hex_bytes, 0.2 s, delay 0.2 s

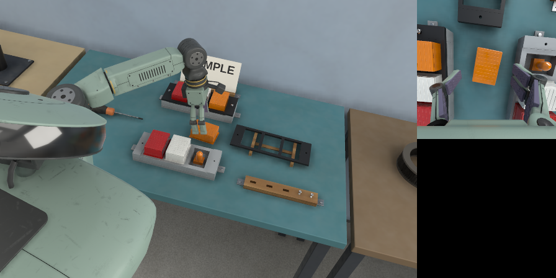R 59 824 920, 21 98 -3, -16 0 -99, 98. Base. Camera 894, 7 70 71, 100 -10 0

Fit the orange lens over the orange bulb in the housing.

80E8377DB8DC81C4A02E0800800800
